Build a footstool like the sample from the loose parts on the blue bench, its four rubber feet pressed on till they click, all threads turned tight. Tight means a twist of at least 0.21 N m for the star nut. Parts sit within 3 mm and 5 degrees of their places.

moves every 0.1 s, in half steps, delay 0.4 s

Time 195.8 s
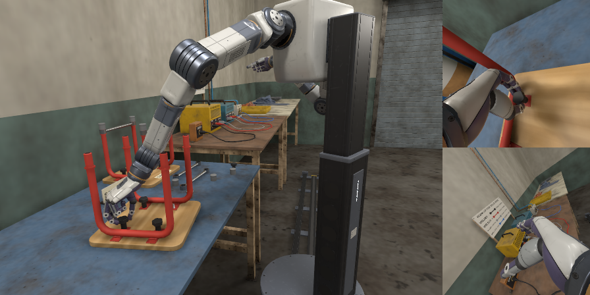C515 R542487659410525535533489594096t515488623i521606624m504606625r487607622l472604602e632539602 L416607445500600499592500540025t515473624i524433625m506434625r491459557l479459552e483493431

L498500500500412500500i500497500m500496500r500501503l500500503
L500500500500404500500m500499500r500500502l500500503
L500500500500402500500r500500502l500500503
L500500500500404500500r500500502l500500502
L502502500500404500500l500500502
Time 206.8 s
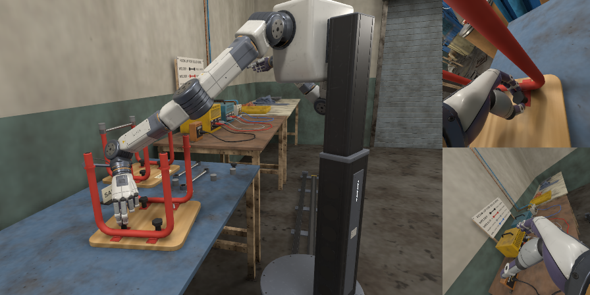C515 R542487659410525535533489594096t515488623i521606624m504606625r487607622l472604602e632539602 L416607446500600500472500596025t515474624i524433625m506434625r490459564l479461558e479516456

L500498500502596500500l500500498
L498498500502596500500e493434463
L500498502500592500500t500484496m500507497r500499497l500499498
L500498502500562498500
L500500502502528498500t500488497i499506499m500506498r500499499
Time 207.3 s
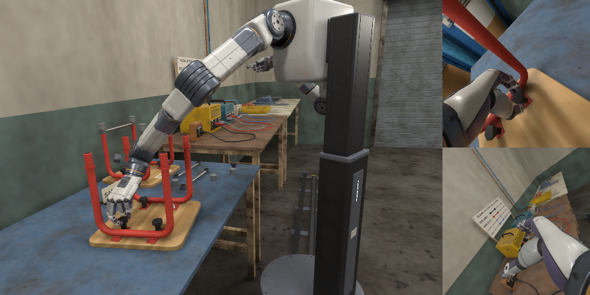C515 R542487659410525535533489594096t515488623i521606624m504606625r487607622l472604602e632539602 L416607446500600500552500586024t516473624i524433625m506434625r490460560l479460555e484504436

L500500502502508500500t500496499i500502499m500502499r500500501l500500501
Lt500501500i500499500m500499500
L502500502500502500500t500504500i500497500m500497500r500501501
L500500502500498500500t500506500i500496500m500496500
L498500500500466500500t500506500i500495500m500493500r500500503l501501503
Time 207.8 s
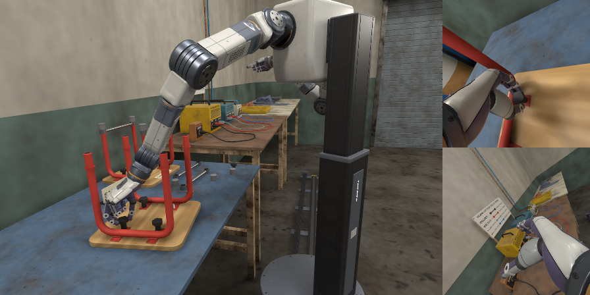C515 R542487659410525535533489594096t515488623i521606624m504606625r487607622l472604602e632540603 L416607445501600500591499541024t516473624i524433625m506434625r490459557l479459552e483493431

L498498500500430500500m500494500r500500504l501501504
L500500500500410500500m500497500r500501504l500501504
L500500500500404500500t499500500r500500502l500501504
L500502498500404500500m500501500r500500502l500500502e496562550
L500500500498404500500m500501500r500500502l500500502
